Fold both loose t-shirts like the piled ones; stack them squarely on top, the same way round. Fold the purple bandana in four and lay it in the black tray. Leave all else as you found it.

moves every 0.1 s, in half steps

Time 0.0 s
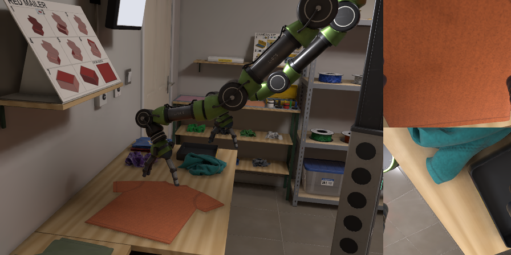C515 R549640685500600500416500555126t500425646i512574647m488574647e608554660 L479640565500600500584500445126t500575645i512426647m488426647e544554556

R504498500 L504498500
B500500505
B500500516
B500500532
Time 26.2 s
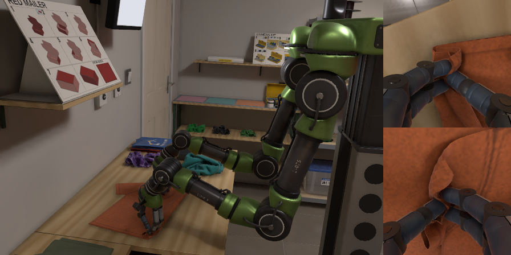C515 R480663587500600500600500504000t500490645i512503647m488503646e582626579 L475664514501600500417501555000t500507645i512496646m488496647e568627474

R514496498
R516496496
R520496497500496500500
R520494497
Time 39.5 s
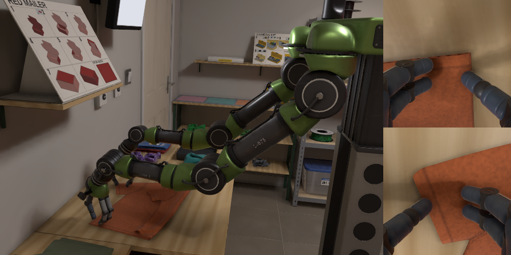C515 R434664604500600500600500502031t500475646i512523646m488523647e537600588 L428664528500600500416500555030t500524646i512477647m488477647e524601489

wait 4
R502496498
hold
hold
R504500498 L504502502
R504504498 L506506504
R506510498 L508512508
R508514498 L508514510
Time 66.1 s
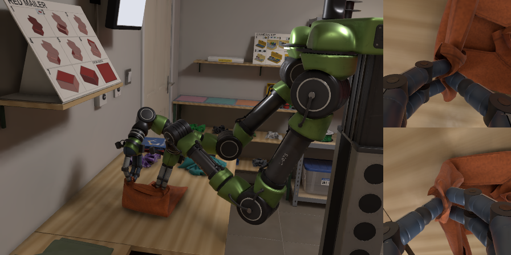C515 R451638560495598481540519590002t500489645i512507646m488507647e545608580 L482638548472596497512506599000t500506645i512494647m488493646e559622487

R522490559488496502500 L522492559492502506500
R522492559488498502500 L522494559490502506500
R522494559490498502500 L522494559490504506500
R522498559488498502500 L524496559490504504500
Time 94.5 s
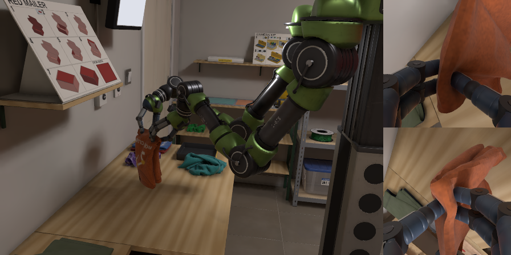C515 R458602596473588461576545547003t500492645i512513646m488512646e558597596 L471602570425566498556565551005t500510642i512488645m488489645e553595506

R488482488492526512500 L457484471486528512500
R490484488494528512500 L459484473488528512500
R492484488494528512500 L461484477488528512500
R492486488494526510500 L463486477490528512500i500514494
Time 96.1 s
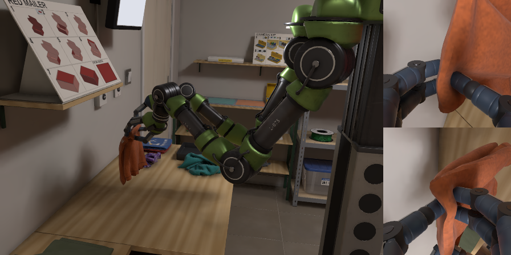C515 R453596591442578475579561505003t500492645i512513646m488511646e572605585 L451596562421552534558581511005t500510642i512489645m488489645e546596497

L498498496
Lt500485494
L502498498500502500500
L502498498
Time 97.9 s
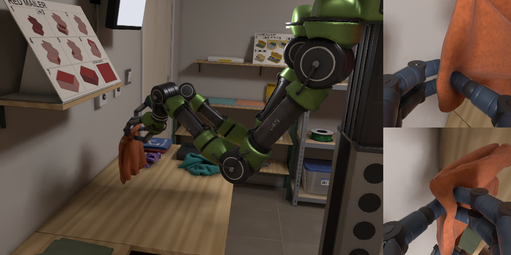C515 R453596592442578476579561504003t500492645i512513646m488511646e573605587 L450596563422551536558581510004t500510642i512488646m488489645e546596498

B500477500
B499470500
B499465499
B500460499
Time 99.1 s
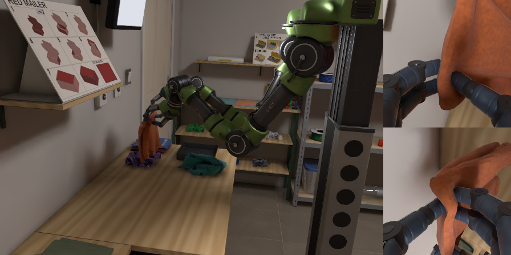C515 R464596653442578476579561503003t500492645i512513646m488511646e583605646 L461596623422552536558581510004t500510642i512488646m488489645e555596558

B499431499
B499431499
B499431499
B499431499
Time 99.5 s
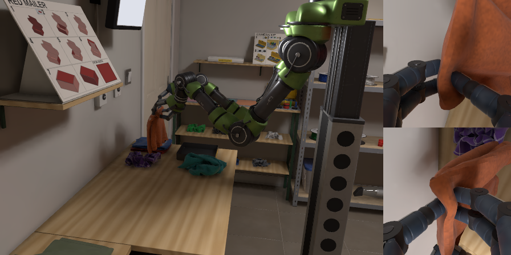C515 R469596683441577476579561503003t500492645i512513646m488511646e589605676 L466596654422552536558581510004t500510642i512488646m488489645e560596587

B500432499
B500434499
B499437499
B499439500
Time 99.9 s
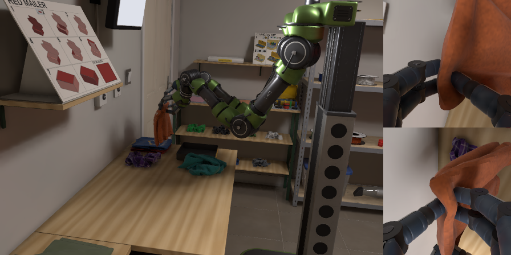C515 R474596712441577476579561503003t500492645i512513646m488511646e594605704 L471597682423552536558581509004t500510642i512488646m488489645e565596616

B499442500
B499446499
B499451499
B500455499
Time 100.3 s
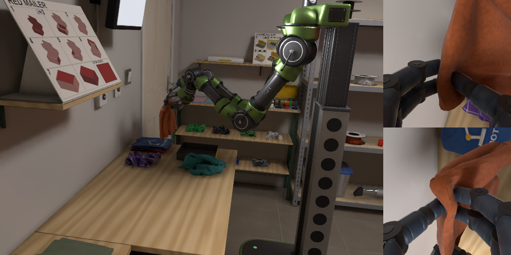C515 R479596735441577476579561503003t500492645i512513646m488511646e598605727 L475596706423552537558581509004t500510642i512488646m488489645e569596639

B500460500
B500465500
B500471500
B500476499
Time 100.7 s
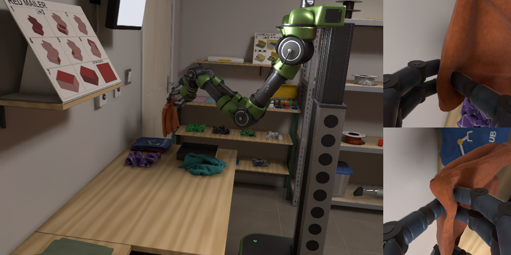C515 R481596750441577476579561503003t500492645i512513646m488511646e601605742 L478596721423552537558581509004t500510642i512488646m488489645e572596654

B500482499
B500489500
B500495500
hold
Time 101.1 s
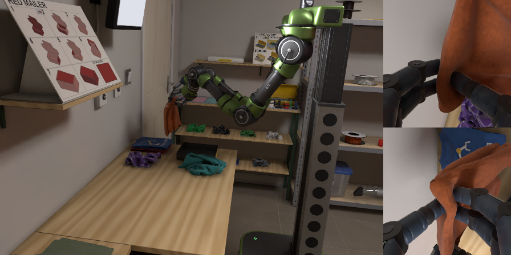C515 R482596756441577476579561502003t500492645i512513646m488511646e602605748 L479596727423552537558581509004t500510642i512488646m488489645e573596660

hold
hold
hold
hold
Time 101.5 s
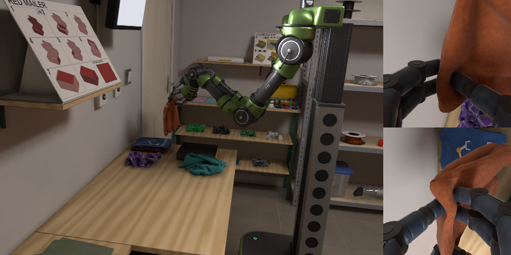C515 R482596755441578477579561503003t500492645i512513646m488511646e602605748 L479596726423552537558581509004t500510642i512488646m488489645e573596660

hold
hold
hold
hold
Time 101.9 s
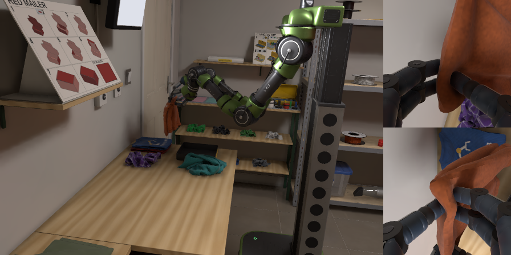C515 R482596756441577477579561502003t500492645i512513646m488511646e602605748 L479596726423552537558581509004t500510642i512488646m488489645e573596660

hold
hold
R498498498 L498498498
R492498498 L492498498
R484498500502502502500 L482498498502502502500
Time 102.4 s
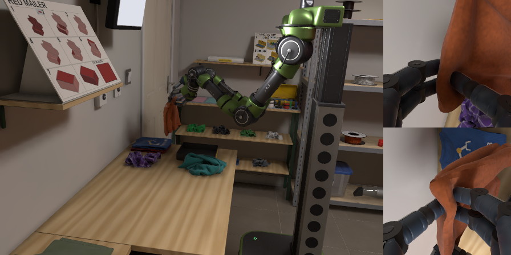C515 R482596756441577477579561502003t500492645i512513646m488511646e601605748 L478596726423551537558581509004t500510642i512488646m488489645e572596660

R476500499502502504500 L474500499502502504500
R470500499502502506500 L468500499502502504500
R464500499502502506500 L462500499504504504500
R462500499502502506500 L460500499504504506500
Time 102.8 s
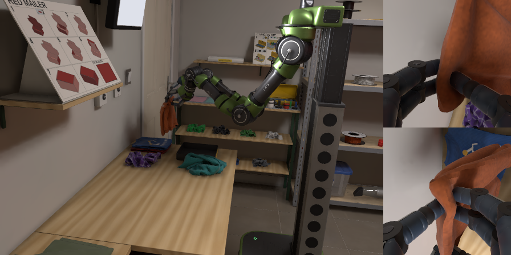C515 R478596756440577478578562502003t500492645i512513646m488511646e599604748 L474597727422550538557582509004t500510642i512488646m488489645e570594660

R460500499502502506500 L458502499
R460502499502502506500 L458504499502502506500
R460502501502502506500 L458502499502502506500
R460504501502504506500 L458502499504502506500
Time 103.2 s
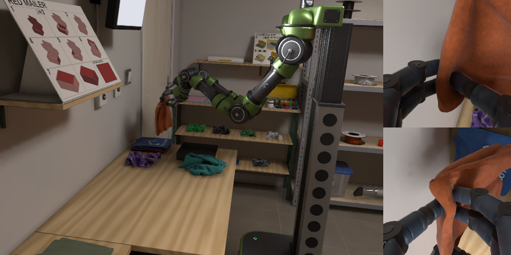C515 R471597756437575479576565502003t500492645i512513645m488511646e595603748 L467597727422547540555583510004t500510642i512488646m488489645e567592660

R460504501502504506500 L458504499
R460504501502502506500 L458504501504502504500
R460504501502502506500 L458504501502504504500
R460506501 L458504501502502506500
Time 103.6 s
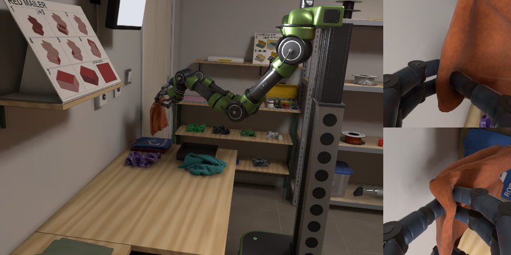C515 R463598756435573481574567502003t500492645i512513645m488511646e591601749 L459598727421544542553584511004t500510642i512488646m488489645e563590660

R460504501502502506500 L458506499502502506500
R460504501 L458506501
R460506501502502506500 L458506501502502504500
R460506503 L458506501502500504500
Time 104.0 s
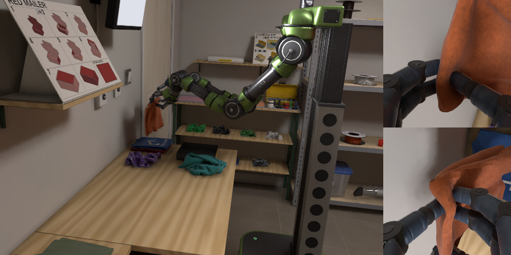C515 R457599757433572482573569502003t500492645i512513645m488511646e587599749 L452599728420542543551585511004t500510642i512488646m488489645e560587661

R460506503502502506500 L458504501502500506500
R460506503 L458506501
R460506503 L460506501502500506500
R460506503500500504500 L460506501
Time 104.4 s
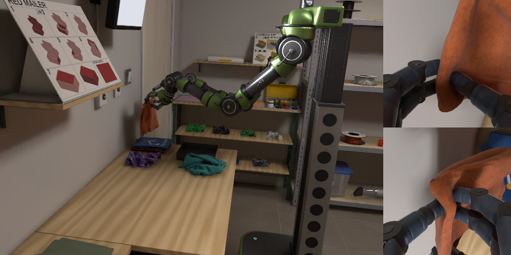C515 R450600758431570483571570502003t500492645i512513645m488511646e583596750 L445601728419540543549587511004t500510642i512488646m488489645e556584662

R458506503500500504500 L460506503502500504500
R458506503500500504500 L458506503500500504500
R458506503502500504500 L460508503500500504500
R460508503502500504500 L460506501500498506500
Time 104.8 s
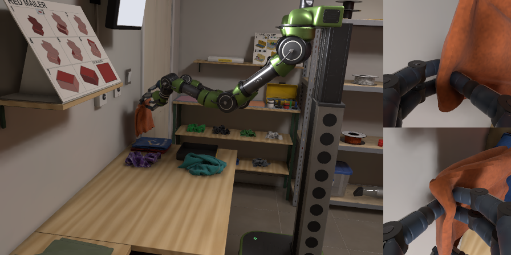C515 R443602758430569482570572502003t500492645i512513645m488511646e578592750 L438602729418538543547588512004t500510642i512488646m488489645e552579663

R460508503502500504500 L460508501
R460508503502500504500 L460508501502500504500
R462510503502500504500 L460510503502500504500
R462512503 L462514503502500504500
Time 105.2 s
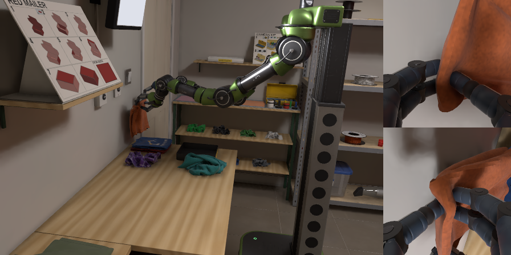C515 R436603759428568483568573503003t500492645i512513645m488511646e572588751 L431604730417536543545589513004t500510642i512488646m488489645e547574664

R464516503500500504500 L464516503
R468520503 L470522501500500504500t500485493
R474526501 L476526499
R484532500502500502500 L484532500
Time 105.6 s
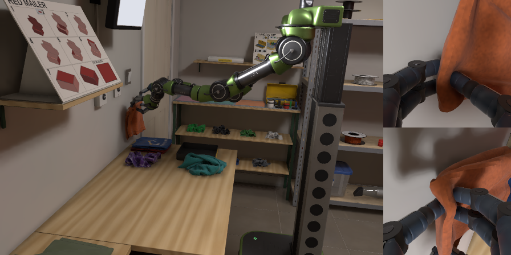C515 R430607760427567483567574503003t500492645i512513645m488511646e568584752 L426607731416534543543589513004t500510642i512488646m488489645e543567665

R492536500 L492536498
R498540500 L498540498
R502540498 L504540496
R512536496 L514536494
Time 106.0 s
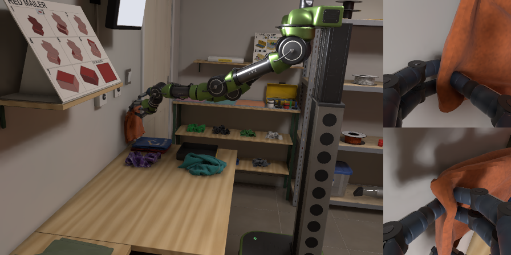C515 R428614760427566483567574504003t500492645i512513645m488511646e566582752 L424614731416534543543590513004t500510642i512488646m488489645e540562667

R524528495500502502500 L526528493
R536520493 L536522493500500498500
R544514491 L544514491
R546510491500500502500 L546512491
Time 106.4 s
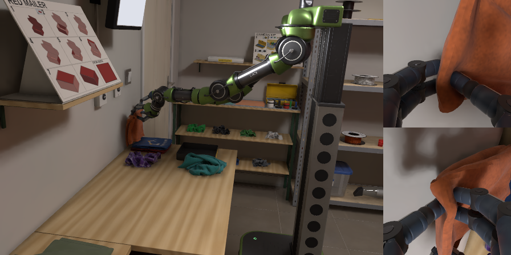C515 R431618759427566484566575503003t500492645i512513645m488511646e570586751 L427618730417534543543589513004t500510642i512488646m488489645e544569665

R546512491500500504500 L546512491500500498500
R544514493 L544514491
R542518493500500504500 L542518491500500498500
R542518493500500504500 L542520491498500498500
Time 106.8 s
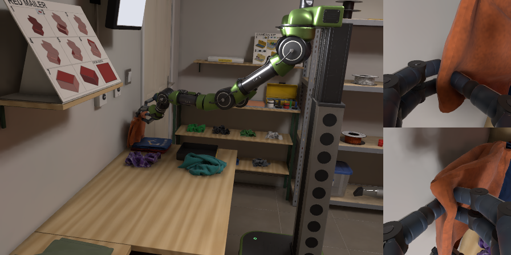C515 R439621758426565484565576503003t500492645i512513645m488511646e577592750 L434621729417535543544589513004t500510642i512488646m488489645e550578663

R542520491500500504500 L540520493498500498500
R538520493498500504500 L538520493498500496500
R534518493498500504500 L534518493
R526512495 L526514495498500498500
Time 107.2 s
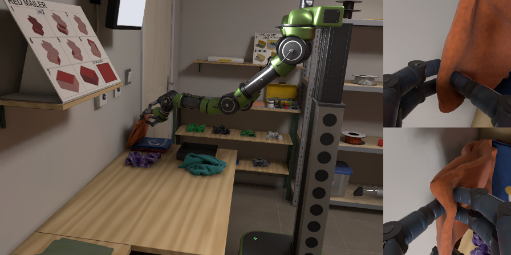C515 R444624757424563483564577503003t500492645i512513645m488511646e583596749 L440624728418537543546588512004t500510642i512488646m488489645e555583661

R522512495 L520512495498500498500
R514504496500500502500 L512504496
hold
hold
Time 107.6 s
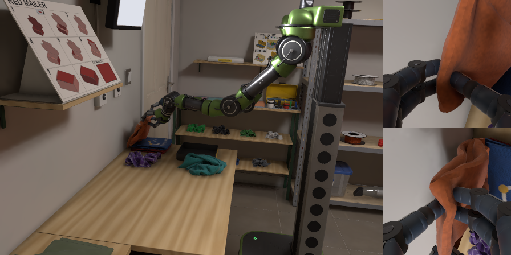C515 R447626757424562483563578503003t500492645i512513645m488511646e585598749 L442626728418538542547588511004t500510642i512488646m488489645e556585661

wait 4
R504496500
hold
hold
hold
R506500498 L506500498
R510502498 L510504496
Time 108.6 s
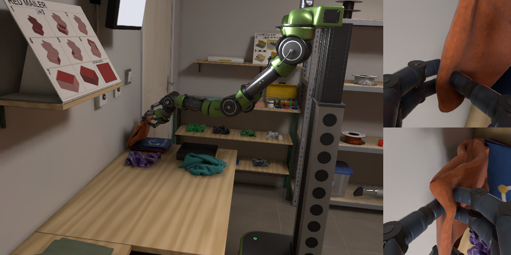C515 R447626757424562483563578503003t500492645i512513645m488511646e586598749 L443626728418538542547588511004t500510642i512488646m488489645e557585661

R516508496498500502500 L518508496
R522510495 L524512495
R528516495498498502500 L528514495500500498500
R532518495498498502500 L532520495
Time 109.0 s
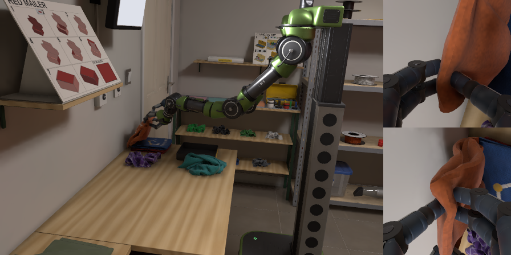C515 R450628757423562483562578502003t500492645i512513645m488511646e588599748 L445628727418539542547588511004t500510642i512488646m488489645e559587660

R534520495 L534522495498500498500
R534522495498500502500 L534524495498500498500
R536524493498500502500 L534524493
R534524493 L534524493500502496500
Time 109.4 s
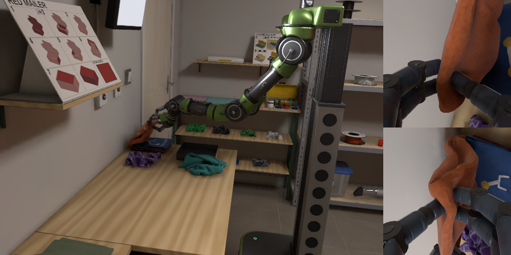C515 R455631756423561481562579502003t500492645i512513645m488511646e593602748 L450632727418540542548587511004t500510642i512488646m488489645e563590659

R534526493500500502500 L534524493
R532524495 L532524493498500496500
R532526495500500502500 L532526493498500496500
R532526495 L530526493498500496500
